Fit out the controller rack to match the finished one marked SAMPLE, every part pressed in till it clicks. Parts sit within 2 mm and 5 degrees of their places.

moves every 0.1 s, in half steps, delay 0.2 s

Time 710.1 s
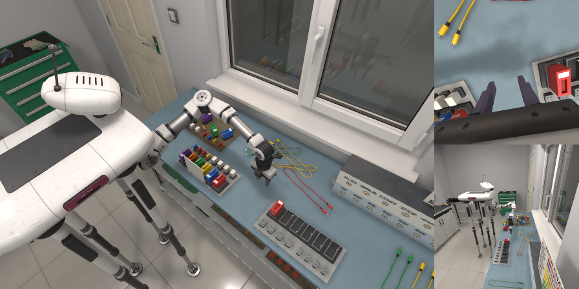C548 R528763423500600501566501425045e462684485

R446500627498508501500
R446502627500508500500
R446500627501508502500
R446500627501508502500
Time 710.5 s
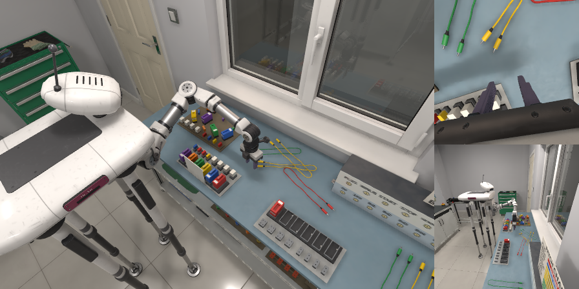C548 R516763449500600500561500421045e441682500

R447500628501510502500
R447500628500510500500
R446500627500508500500
R448502626500508500500
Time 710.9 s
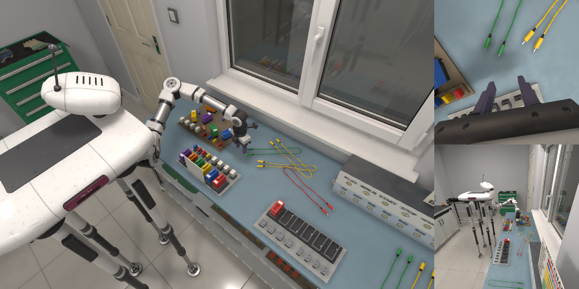C548 R505763475500600500556500417045e421683509

R449506621501508502500
R456512608501506502500
R463518590501506502500
R474518566
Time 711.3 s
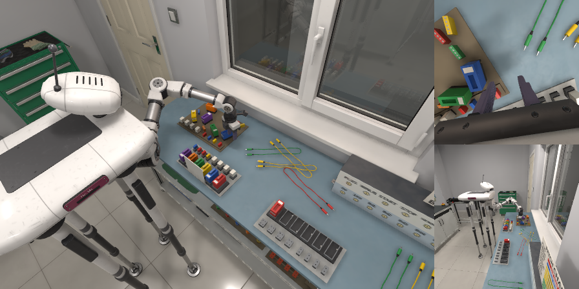C548 R494764500500600500551500414045e405685512

R485514541500504500500
R492510519
R496506508
hold
